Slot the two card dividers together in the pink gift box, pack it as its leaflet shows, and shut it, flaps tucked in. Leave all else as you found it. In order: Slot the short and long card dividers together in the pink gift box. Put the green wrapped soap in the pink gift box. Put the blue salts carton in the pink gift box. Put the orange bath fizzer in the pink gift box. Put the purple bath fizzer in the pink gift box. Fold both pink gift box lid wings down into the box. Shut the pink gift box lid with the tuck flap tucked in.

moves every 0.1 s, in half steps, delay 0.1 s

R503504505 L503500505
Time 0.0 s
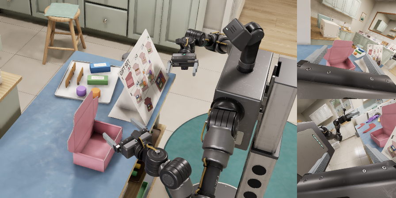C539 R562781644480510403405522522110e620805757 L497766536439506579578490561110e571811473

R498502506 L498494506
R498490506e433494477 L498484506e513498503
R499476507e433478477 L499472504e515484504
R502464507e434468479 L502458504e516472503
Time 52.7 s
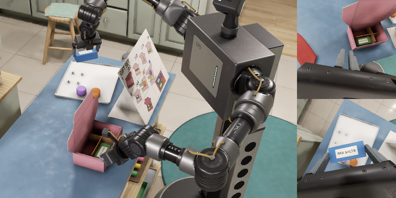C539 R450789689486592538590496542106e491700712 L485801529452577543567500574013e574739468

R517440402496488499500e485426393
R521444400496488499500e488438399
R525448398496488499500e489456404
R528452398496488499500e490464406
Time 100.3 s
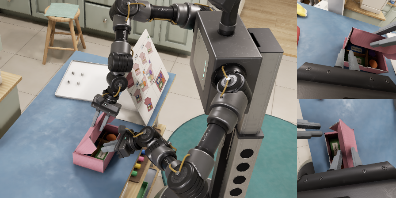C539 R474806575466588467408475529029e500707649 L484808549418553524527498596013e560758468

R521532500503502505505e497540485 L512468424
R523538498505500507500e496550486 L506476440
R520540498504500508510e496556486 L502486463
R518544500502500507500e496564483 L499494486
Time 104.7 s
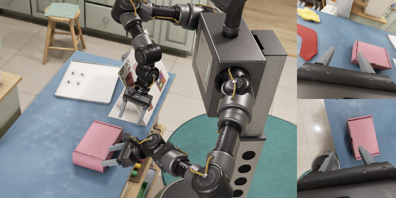C539 R506798580472590466407482532070e499707654 L487800531418552523527498596070e572745459

R499502507 L499500507
R498502509 L497502510
hold
hold
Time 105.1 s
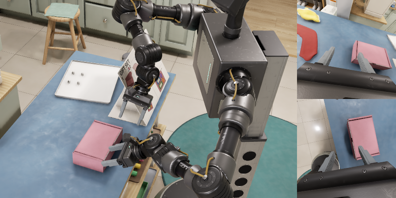C539 R507798580472590466407482531070e498708655 L487800531418552524527498596070e571745460

L498500509
hold
hold
hold
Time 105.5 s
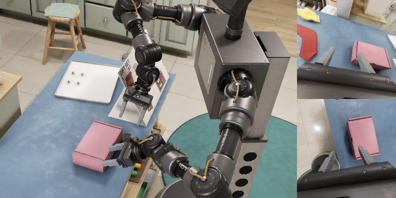C539 R507798580471590466407482532070e498708657 L487800531418552524527499596070e569746461

hold
hold
hold
hold
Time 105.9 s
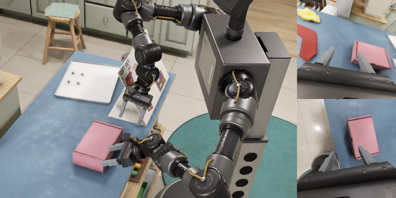C539 R506798581472590466407482532070e497708658 L487800531418552523527499596070e568746461

hold
hold
hold
hold
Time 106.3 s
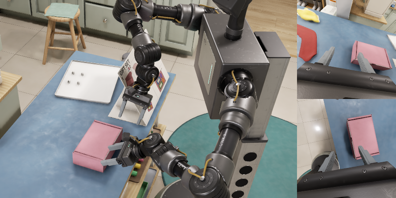C539 R506798581472590466407483532070e497708658 L486800532418552523527499596070e568746461

hold
hold
hold
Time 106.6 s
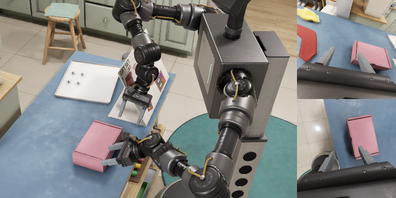C539 R506798581472590466407483532070e497708657 L486800532418552523527499596070e569746461

hold
hold
hold
hold
hold
hold
R503502503
done
